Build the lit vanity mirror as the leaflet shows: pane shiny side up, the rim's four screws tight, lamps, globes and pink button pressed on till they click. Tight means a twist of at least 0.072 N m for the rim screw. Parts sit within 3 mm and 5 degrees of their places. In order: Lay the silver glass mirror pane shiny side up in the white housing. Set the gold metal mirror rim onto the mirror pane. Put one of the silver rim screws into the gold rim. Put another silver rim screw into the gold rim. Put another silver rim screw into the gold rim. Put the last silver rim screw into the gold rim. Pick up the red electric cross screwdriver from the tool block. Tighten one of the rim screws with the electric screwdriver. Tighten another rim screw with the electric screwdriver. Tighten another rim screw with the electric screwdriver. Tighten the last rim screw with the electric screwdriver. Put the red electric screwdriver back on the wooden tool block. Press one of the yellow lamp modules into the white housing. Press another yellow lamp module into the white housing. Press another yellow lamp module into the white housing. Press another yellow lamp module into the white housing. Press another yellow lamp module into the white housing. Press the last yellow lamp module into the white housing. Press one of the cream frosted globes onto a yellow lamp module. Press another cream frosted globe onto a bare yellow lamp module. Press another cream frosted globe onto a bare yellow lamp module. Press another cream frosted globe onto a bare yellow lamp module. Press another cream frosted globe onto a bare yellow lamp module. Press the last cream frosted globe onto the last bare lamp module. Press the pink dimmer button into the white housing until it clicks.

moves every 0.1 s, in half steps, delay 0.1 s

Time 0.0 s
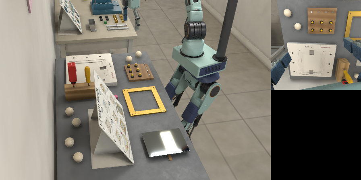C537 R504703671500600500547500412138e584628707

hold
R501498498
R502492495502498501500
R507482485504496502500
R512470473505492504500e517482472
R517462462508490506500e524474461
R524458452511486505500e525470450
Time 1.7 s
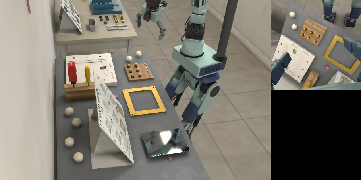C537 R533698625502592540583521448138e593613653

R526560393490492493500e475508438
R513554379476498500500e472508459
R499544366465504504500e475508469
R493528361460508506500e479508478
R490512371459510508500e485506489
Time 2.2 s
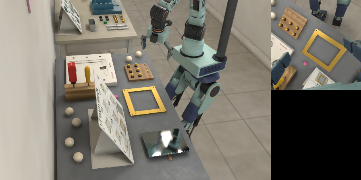C537 R538712593503596527585511449138e586616639

R489502388461512509500e488502497
R489494414469510506500e493500501
R490492445479508504500e497500503
R494494473488504503500
R497496492
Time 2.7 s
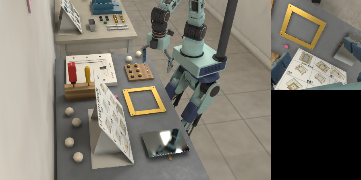C537 R536713570501600501580500440138e584617638

hold
hold
hold
B497502498
B490507492
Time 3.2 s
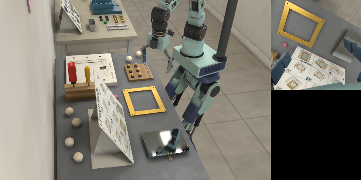C537 R536713569500600500580500440138e585617638

B479514483
B469521475
B459527468
B454531464
B450534460
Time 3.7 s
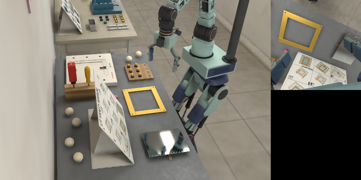C537 R548713574500600500574500433138e603617638

B449536458
B451534461
B454532463
B461527468
B469521475
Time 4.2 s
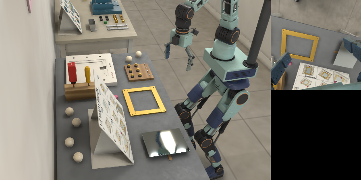C537 R567713578500600500564500423138e631617633

B479513484
B490506492
hold
hold
hold
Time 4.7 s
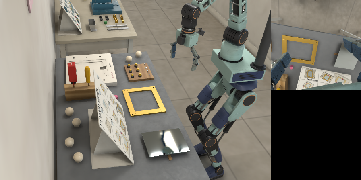C537 R571713579500600500561500421138e636617632

hold
hold
hold
R505506482494506501460
R510514461486512502460
R515522442480516501460
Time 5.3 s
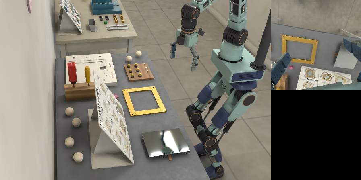C537 R572714576499600497559498419136e637617632

R519526428473520502460
R520528422471522504460
R520530420471524504470
R517528424471526504500
R515526429471528502500
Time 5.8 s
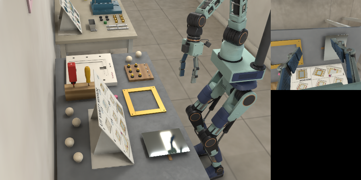C537 R577721556494596474542479412076e638617631

R511522437474528500500
R511522441474530500500
R508524445476530500500
R505524450476530500500
R503524454478532499500
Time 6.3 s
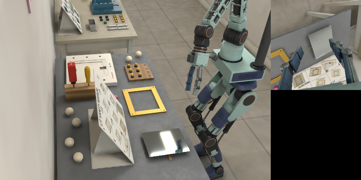C537 R580728540484588456517458411076e637617628

R500524462480534499500
R499526467482534499500
R496528473482534499500
R494528475482532501500
R493532479484532502500
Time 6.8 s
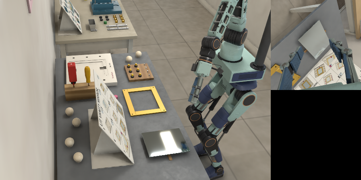C537 R580735531470580448489443419076e637620620

R492534483486534502500
R492536489487536504500
R489538492487536504500
R489538494487536506500
R488538498489536508500e504530444
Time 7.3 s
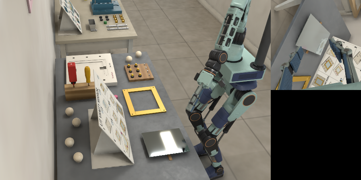C537 R577745527451572451467432435076e640625605

R490538499490534511500e505534442
R490540500490534513500e509540437
R494540499488534512500e516546434
R498536498487530516500
R501534494487530520500
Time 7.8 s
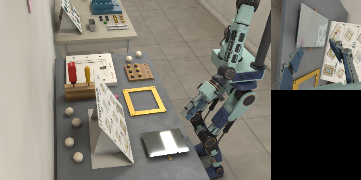C537 R574755527430561463456422455076e643637589

R508532487487528522500
R515528482487526522500
R522528473482524524500
R529526466480520525500
R543526458480516523500
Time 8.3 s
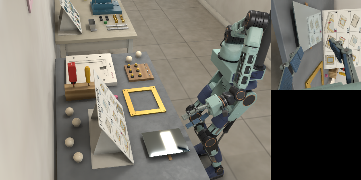C537 R578763522411539475466409478076e652657571

R550524453479512521500
R542520460481508517500
R528514474488504512500
R512506488
hold
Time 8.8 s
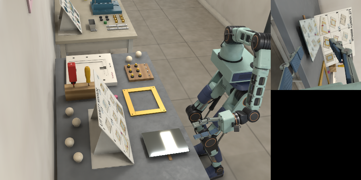C537 R588768513404521479480402495076e660673563

R500500500
hold
hold
hold
R478508497498502500500
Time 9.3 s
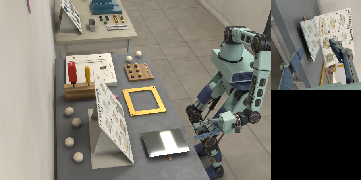C537 R588768513405521479480402495076e660673563

R456514495
R446518498
R448514496
R454508495500500500500
R460504494
